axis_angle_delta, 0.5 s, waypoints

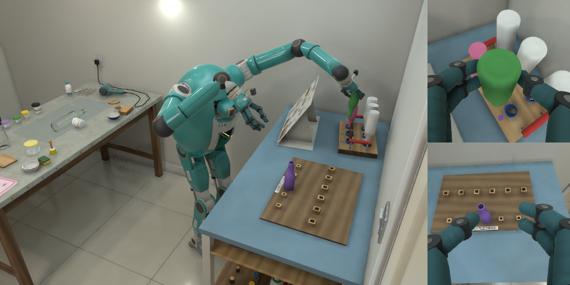R 534 -204 348, 71 27 -65, 35 -94 0, 47, tips 0 -32 146, 12 32 146, -12 32 147. L 594 471 274, 7 72 -69, 99 -11 -2, 38, tips 0 28 145, 12 -27 146, -12 -27 146. Base. Camera 1342 -1241 1037, -62 59 -51, 69 72 -1

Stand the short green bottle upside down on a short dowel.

right position: 0.0 0.0 0.0; rotation: 0.75 0.52 -0.41 0.1; gripper: 4.7; thumb: 0.0 0.0 0.0; index: 0.0 0.0 0.0; middle: 0.0 -0.1 0.0
left position: 0.1 2.5 -2.1; rotation: 0.93 -0.13 0.33 13.8; gripper: 2.3; thumb: 0.0 -2.2 -0.8; index: 0.0 1.9 -0.5; middle: 0.0 1.8 -0.5
base: 0.0 0.0 0.0
